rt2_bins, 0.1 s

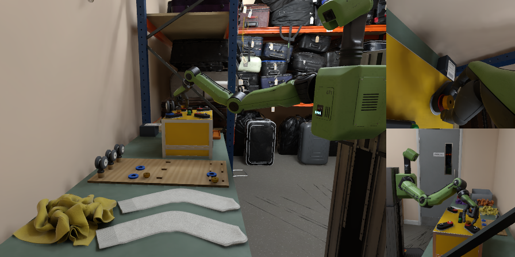R 527 -682 236, -28 -38 -88, 81 -58 -1, 19, tips 15 23 125, 15 70 125, 6 44 74, -10 40 66. Base. Camera 704 723 391, -16 -97 -20, -99 17 0

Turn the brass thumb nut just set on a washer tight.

0 128 128 128 128 128 128 226 128 128 128 128 128 128 128 128 128 128 128 128 128 128 128
